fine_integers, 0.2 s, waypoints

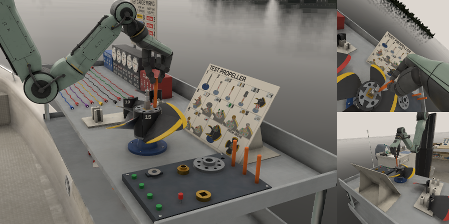R 598 -43 1151, 0 0 -100, 100 0 0, 0, tips 20 44 148, 22 70 150, 8 54 76, -13 51 67. Base. Camera 69 -1185 1466, 43 84 -33, 89 -45 1
59803,-4274,115058,-22250,-22166,31,0,1993,4413,14822,2154,6962,15000,815,5399,7611,-1336,5081,6738,0,0,0

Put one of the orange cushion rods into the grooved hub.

60245,-4259,114630,-22244,-22165,29,0,2145,5604,14429,2328,5822,14632,812,5397,7596,-1334,5085,6731,4,0,-1
